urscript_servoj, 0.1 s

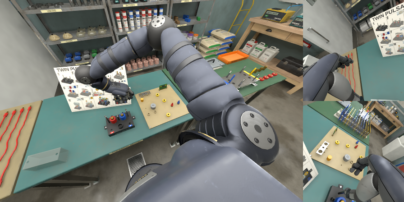R joints 108 17 -120 90 -75 103 -1, 497 -161 173, 4 -2 -100, -39 -92 0, 40, tips 15 19 124, 23 75 126, 6 75 126, -10 40 66, -21 40 60. L joints 78 49 -47 104 62 -98 40, 573 265 348, 0 0 -100, -100 0 0, 96, tips 15 12 123, 21 -106 124, 4 -106 125, -13 -107 122, -28 -104 102. Torso joints 708. Base. Head -39 51. Camera 109 -47 605, 49 -40 -78, -63 -78 0
servoj([1.8790, 0.2983, -2.1025, 1.5776, -1.3082, 1.7977, -0.0163]) # right
rq_move(148) # right
set_thumb([0.015, 0.019, 0.124]) # right
set_index([0.023, 0.075, 0.126]) # right
set_middle([0.006, 0.075, 0.126]) # right
set_ring([-0.010, 0.040, 0.066]) # right
set_little([-0.021, 0.040, 0.060]) # right
servoj([1.3641, 0.8629, -0.8220, 1.8084, 1.0775, -1.7142, 0.7062]) # left
rq_move(0) # left
set_thumb([0.015, 0.012, 0.123]) # left
set_index([0.021, -0.106, 0.124]) # left
set_middle([0.004, -0.106, 0.125]) # left
set_ring([-0.013, -0.107, 0.122]) # left
set_little([-0.028, -0.104, 0.102]) # left
set_torso([0.708])
set_base([0.000, 0.000, 0.0000])
set_head([-0.6781, 0.8899])

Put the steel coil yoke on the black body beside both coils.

servoj([1.8742, 0.3905, -2.1632, 1.6669, -1.5133, 1.7016, -0.2535]) # right
rq_move(147) # right
set_thumb([0.014, 0.020, 0.124]) # right
set_index([0.024, 0.074, 0.126]) # right
set_middle([0.006, 0.074, 0.125]) # right
set_little([-0.021, 0.039, 0.059]) # right
set_base([0.000, 0.000, 0.0001])
set_head([-0.6751, 0.8892])
